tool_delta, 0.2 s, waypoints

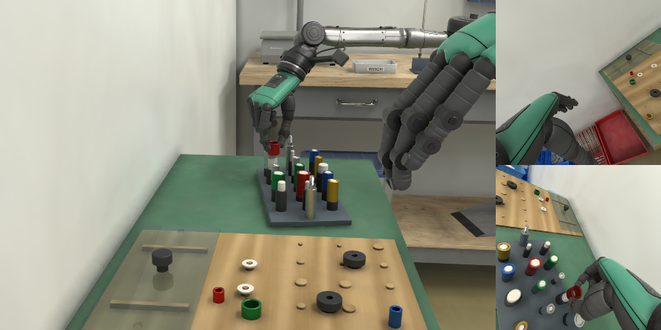R 52 310 1091, 0 100 1, -76 0 -65, 10, tips 15 29 124, 15 64 125, 7 45 62, -10 43 56, -22 42 51. L 168 132 406, 0 100 -1, 100 0 -2, 96, tips 15 12 123, 21 -106 124, 4 -106 125, -13 -107 122, -28 -104 102. Base. Camera 1227, 0 31 95, 100 -1 0

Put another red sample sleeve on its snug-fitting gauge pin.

R498499503500500500490t501514496i502487496m500500500r500500500l500500500 L500500500 B500500500
